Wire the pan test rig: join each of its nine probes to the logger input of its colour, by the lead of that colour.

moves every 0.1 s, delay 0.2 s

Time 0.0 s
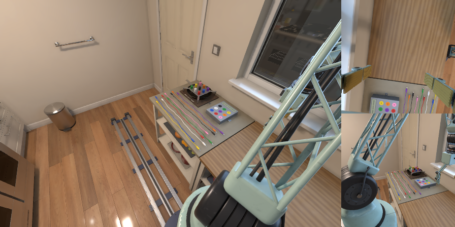C545 R653657387500600500416500446176e608474340

hold
R500502500
R500507500e500507500
R500514500e500515499
R500521500e500521500
R500525500e502523502
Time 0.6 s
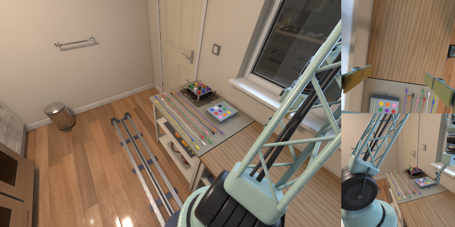C545 R653657387500600500416500446176e608473340

R500526500e503523503
R500521500e501520501
R500518500e499519499
R500519500e499519499
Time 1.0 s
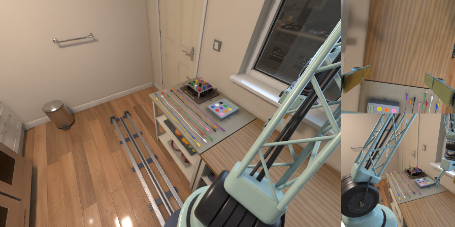C545 R653659387500600500416500446176e609474341

R500520500e500520500
R500519500e500519500
R500518500e499519499
R500521500e500521500
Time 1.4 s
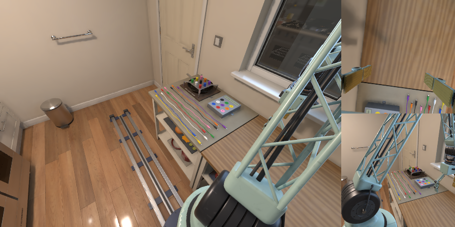C545 R653659387500600500416500446176e609474341

R500521500e500521500
R500520500e500520499
R500516500e498518498
R500510500e496513496
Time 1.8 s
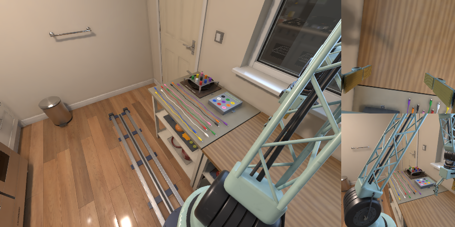C545 R653659387500600500416500446176e609474341

R500504500
hold
hold
hold
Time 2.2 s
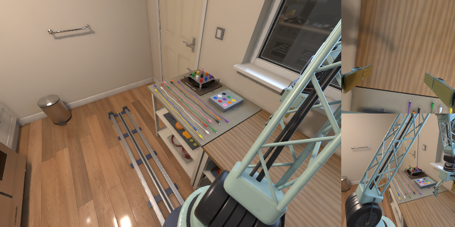C545 R653656387500600500416500446176e608474340

hold
B501500499
B507500493
B516500483
B527500472
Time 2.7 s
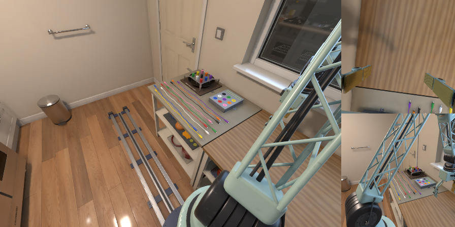C545 R653657387500600500416500446176e608474340

B536501462
B545502453
B553504445
B559507439
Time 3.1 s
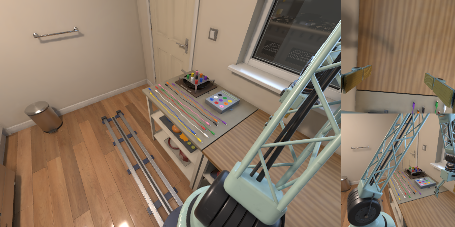C545 R653657387500600500416500446176e608474340

B563510435
B566513432
B566517431
B564520432
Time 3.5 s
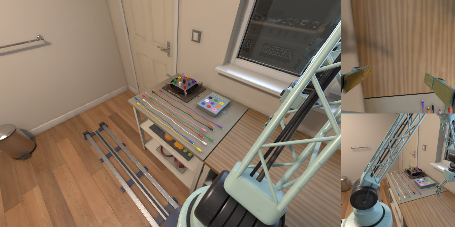C545 R653657387499600500416500446176e608474340

B560522435
B554524439
B547523445
B540521452
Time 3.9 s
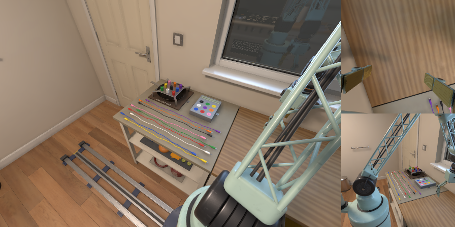C545 R653657387499600500416500446176e608474340

B531519461
B523516471
B514510482
B506504492
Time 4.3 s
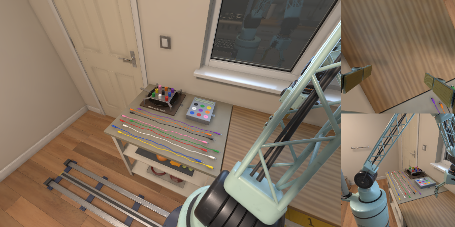C545 R653657387500600500416500446176e608474340

hold
hold
hold
hold
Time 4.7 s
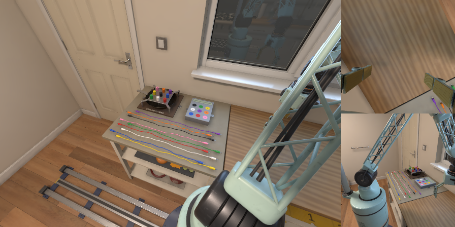C545 R653657387500600500416500446176e608474340

R489497502499498498460
R475493504498495495460
R461489505497493492460
R454487506496491491460
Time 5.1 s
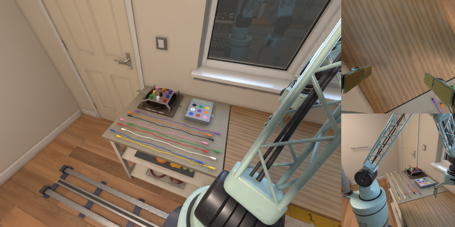C545 R651657387501600500416500445176e606473341

R451489507495490491460
R452492508494491491460
R454496508494491492460
R454499507494491493460
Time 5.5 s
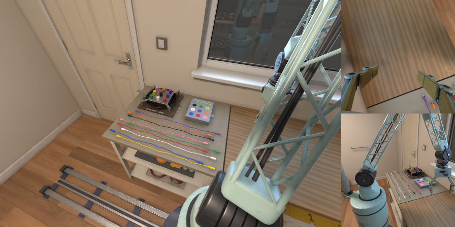C545 R633652390514599496425508435133e588466343

R455502505493492493460
R455505507493492493460
R455507506493492493460
R456509506493492494460
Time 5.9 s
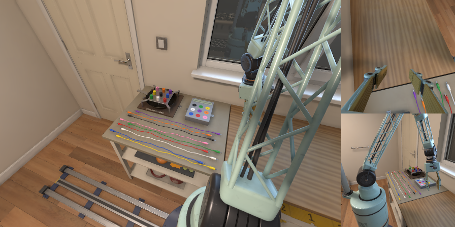C545 R613651393529595490435512425075e570465350

R456512506493493494473
R456516506493493494500
R455518507493492494500
R454521507492492494500
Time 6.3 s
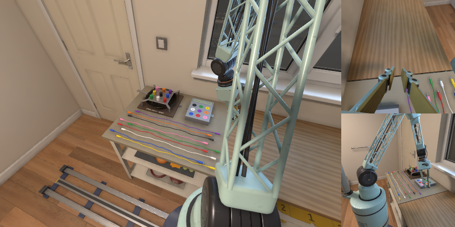C545 R594654396541590485446511416019e552470362

R454524507491493494500
R454526506491493494500
R460524505493494495500
R470519503495496496500
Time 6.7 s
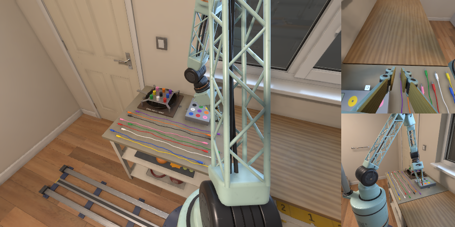C545 R574663399553582480457506410019e532482378

R482512502496497498500
R492505501
hold
hold
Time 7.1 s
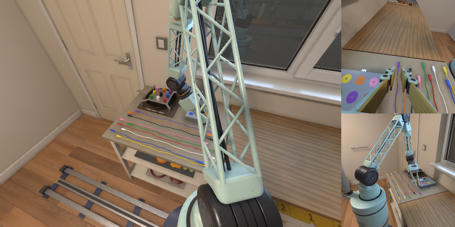C545 R560671400561576477464500407019e515494388

hold
hold
R510507497498500496500
R520514493496501490500
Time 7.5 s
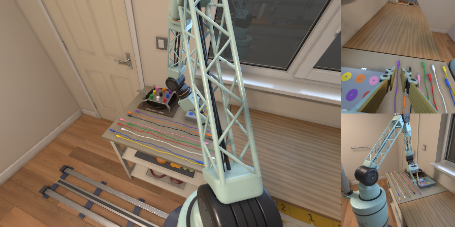C545 R560672401560576477465500406019e515494388

R526520491495501486500
R527520489495500485500
R522518491496499488500
R514514494498499492500
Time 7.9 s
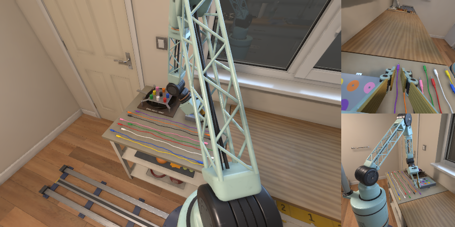C545 R567676398568568472463499407019e514504396

R508511496499499496500
R506512498
R504508499
hold
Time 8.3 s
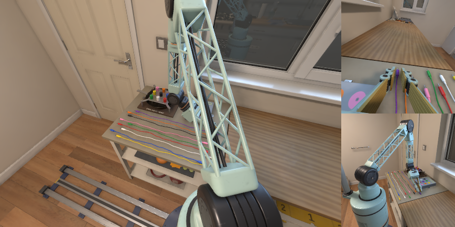C545 R574683395576558470463500407019e513517405

hold
R500500500500500500480
R500500500
hold
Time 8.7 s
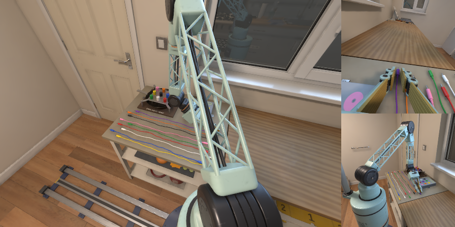C545 R575685395576557470464500407019e513519407

hold
hold
hold
hold
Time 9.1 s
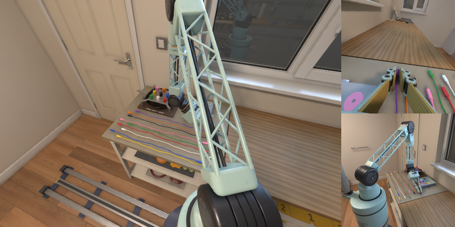C545 R575685395576557470464500407011e513519407

hold
R500487501502500505500
R501474502503500510500
R499468506504502516500
R497471513504502518500
R495472516503503519500
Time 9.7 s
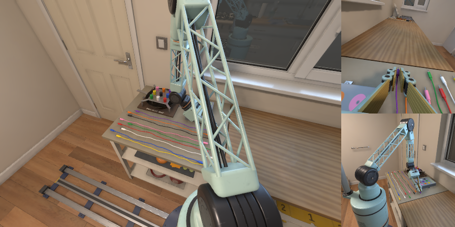C545 R575680395573563472464499407010e516510401

R493475521503503521500
R491479526502503524500
R490482529503503525500
R490484530504503526500
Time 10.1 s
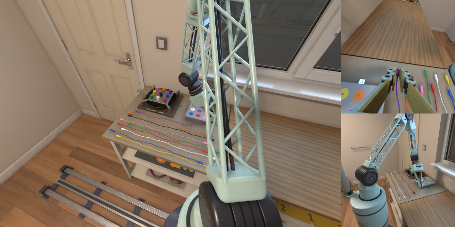C545 R572668402552581474462494408010e531488384

R490487529506503526500
R491490529507503525500
R491493527509502524500
R492495524510502524500
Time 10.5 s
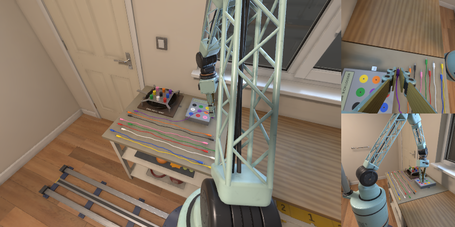C545 R568661414519595476463485409010e547479374

R493497522512502522500
R493500520513502521500
R493502518513502519500
R495504516513503519500
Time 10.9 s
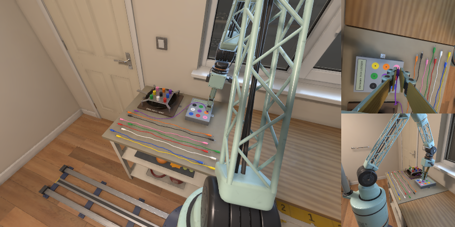C545 R564658424488599488466485407010e560477370

R495506515513503518500
R495509516513503518500
R494512516513502517500
R496517512510502513500
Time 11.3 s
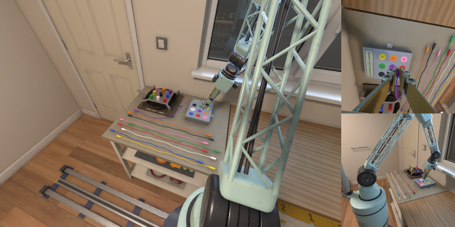C545 R561660431463593506466492406010e573479370

R498518507507502509500
R500513503
hold
hold
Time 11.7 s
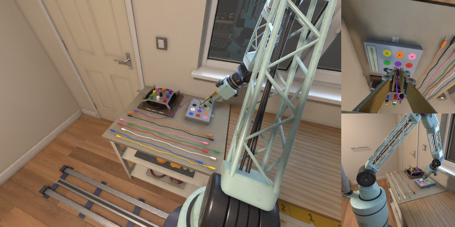C545 R559666436447583519465499406010e585488375

hold
hold
hold
hold
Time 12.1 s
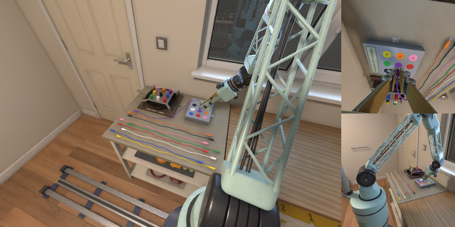C545 R559667436447582520464500407010e586489376

hold
hold
hold
hold
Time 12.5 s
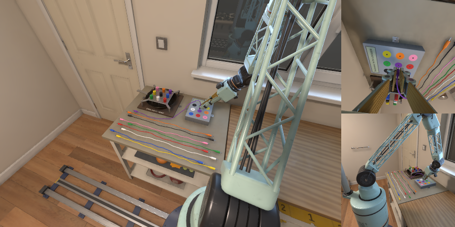C545 R559667436447582520464500407010e586489376

hold
hold
hold
hold
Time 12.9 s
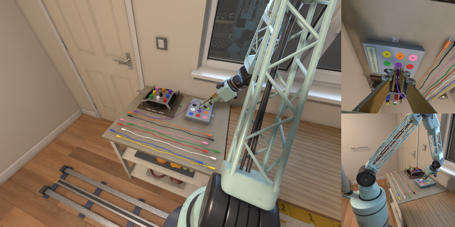C545 R559667436447582520464500407010e586489376

hold
R500503501
R500506501
R500507501
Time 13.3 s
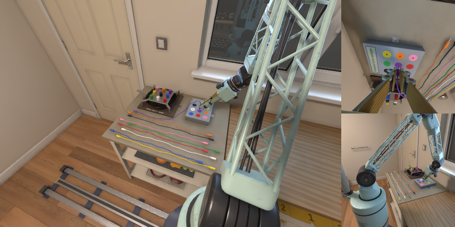C545 R559667436447582520464500407010e586489376

R500505500
R500505500
R500505500
R500507500
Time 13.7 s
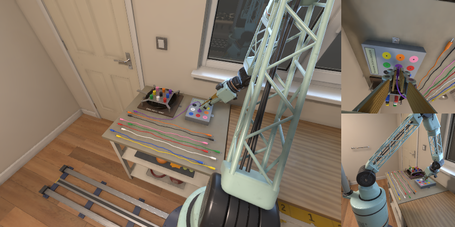C545 R559670437446582520464499407010e586491378

R500508500
R500510500
R500510500
R500512500
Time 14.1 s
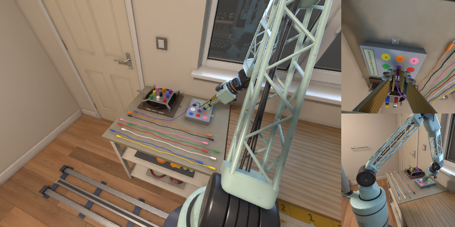C545 R559672437446582520464500407010e587493379

R500512500
R499510500
R499507500
R499503500499500498500
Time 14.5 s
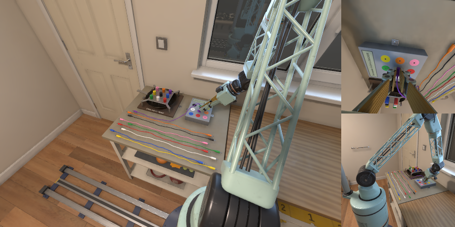C545 R560674437445581521464500407011e589495381

R499499500
R499498500
hold
hold
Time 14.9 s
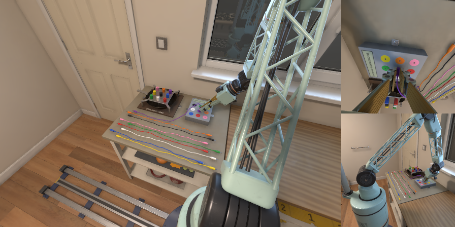C545 R560674436446582520464500407010e588494380

R500498500500500501510
hold
hold
R500500500
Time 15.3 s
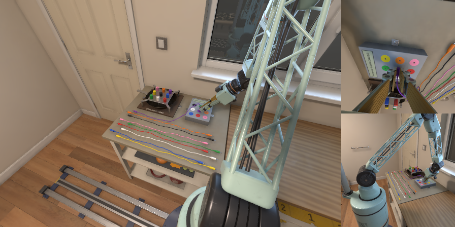C545 R559674436447582520464500407010e587494380

R501494500
R504481499
R505465497499502501500
R503452496496506502500
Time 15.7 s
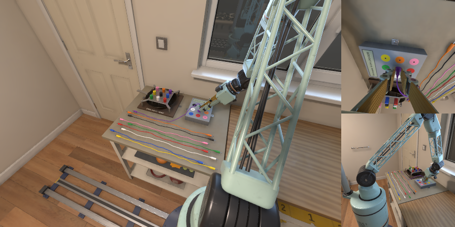C545 R559672436446582520464499407021e587493379

R494456497491513504500
R481471498485522506500
R471489500482528508500
R466497500481530509500
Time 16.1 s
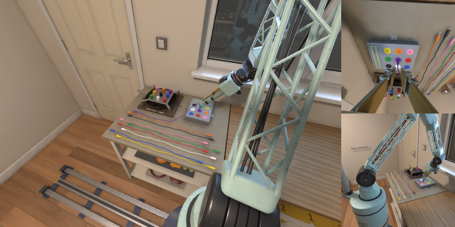C545 R560655435446582521455493411021e583481368

R466500501481530510500
R466502501481530510500
R467502500481529509500
R466502500481529509500
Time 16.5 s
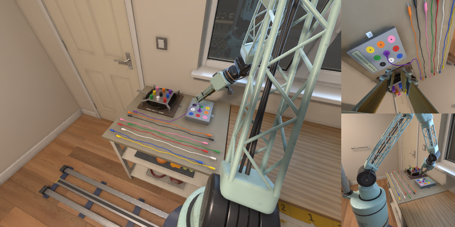C545 R546652435446581522425465444021e574477367

R465502500481529510500
R464503501482529510500
R463505501482529510500
R461506500481529510500
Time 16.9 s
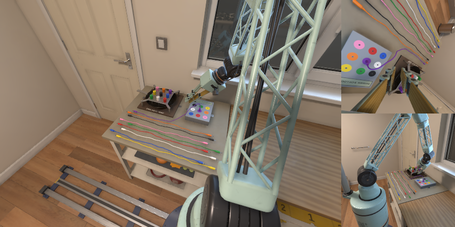C545 R532653435445581523417445495021e565477369

R459507501481529510500
R457507501481529510500
R455509500481529510500
R454510500481529511500
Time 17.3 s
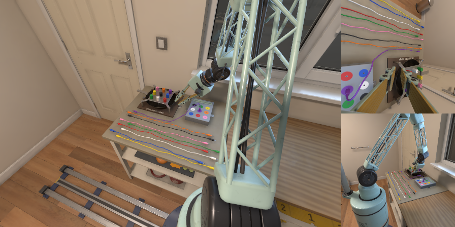C545 R515655436445580524434440546021e555478372

R451511501481529511500
R449513501481529511500
R446515501481528511500
R444516501481528511500
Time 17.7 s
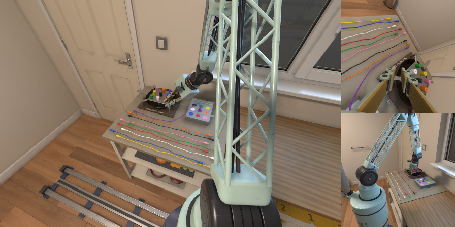C545 R494660436444579525472453584021e541481377

R444517501481528511500
R444517501482527511500
R451516502485523509500
R463512502490516507500
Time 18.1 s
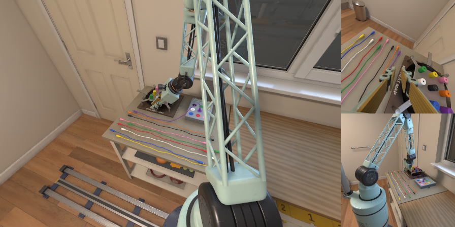C545 R471666436443578526517480596021e523487382

R478506500494510505500
R491503500
hold
hold
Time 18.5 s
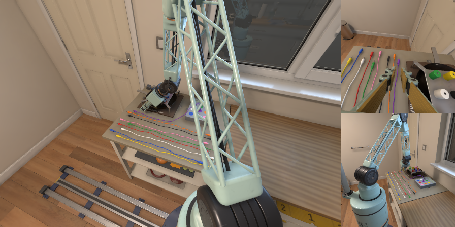C545 R454672437443577527543500590021e510492385

hold
hold
R491506505502500505500
R481512510505499510500
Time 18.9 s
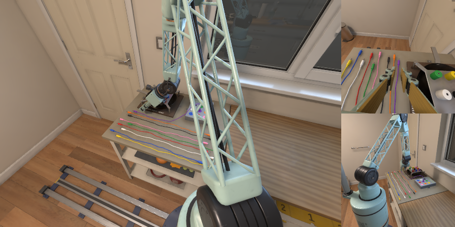C545 R454672437442577528544500590021e509493385

R474519514507499514500
R473519514507499515500
R479518513506500512500
R486514508504500508500
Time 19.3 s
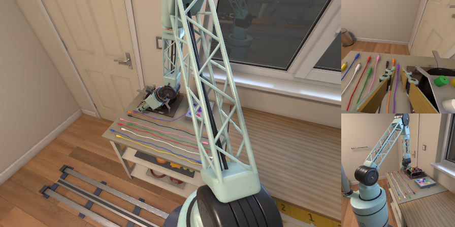C545 R447676440434568531543500590021e508503394

R492512504
R494512503501500502500
R496507501
hold
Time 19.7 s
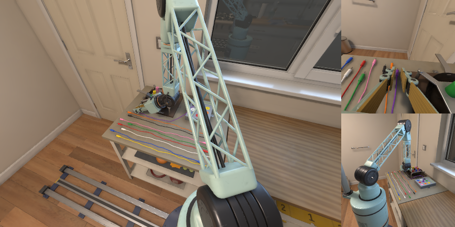C545 R440683444426558534543500591021e505516403

R500501500
R500501501500500500479
hold
hold
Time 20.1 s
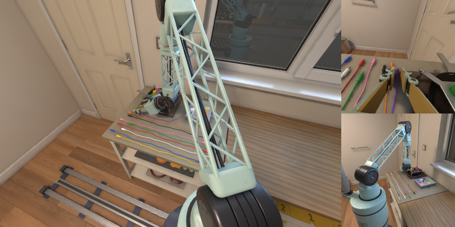C545 R439685445426557535542500591021e504519405

hold
hold
hold
R500487500498500496500
R501474502496500492500
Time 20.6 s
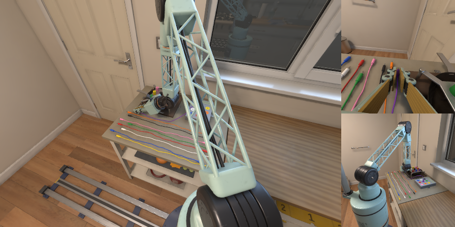C545 R439685445426557535542500591010e504519405

R507463505494499487500
R514462511492498485500
R519465513492498487500
R522473515493499489500
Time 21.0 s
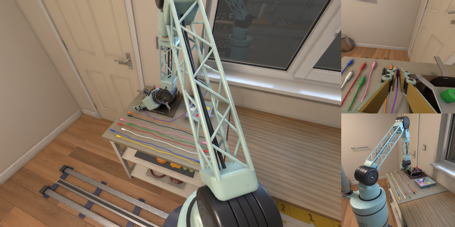C545 R440676446431565532542500591010e505505395

R522480515494499492500
R522483514494499493500
R521484514494499493500
R520484514495499493500
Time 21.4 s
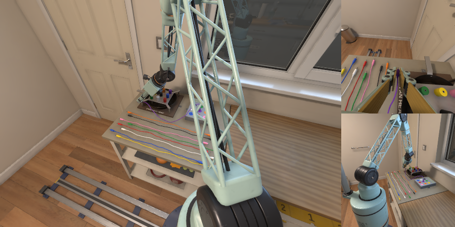C545 R449664451442578522540504592010e510491384

R521484514495498493500
R521485513494498493500
R521486514494499492500
R522486515494499490500
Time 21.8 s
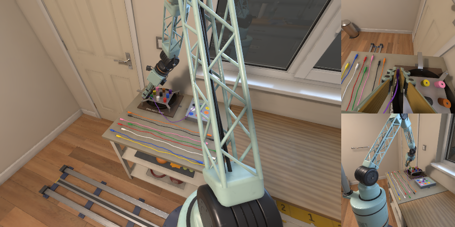C545 R458657457449585514538508592010e515487381

R523486515494498488500
R524487516493498486500
R525489517493498484500
R526491518493498481500
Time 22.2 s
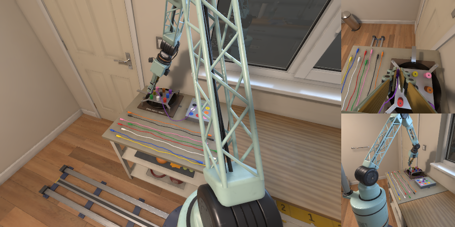C545 R467650463461592504537512592010e517486381

R526494519494498477500
R526495520494498474500
R526500521494497469500
R527504522493496465500
